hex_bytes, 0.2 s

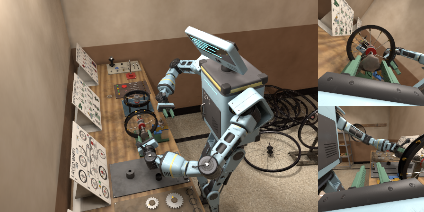R 59 1003 1308, 25 1 -97, -95 -19 -25, 32. L -99 1010 1134, -24 0 97, 85 -49 21, 58. Base. Camera 1166, -1 58 82, 100 1 0

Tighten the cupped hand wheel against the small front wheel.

800800800800800800B488038038008018022CF78E800800800
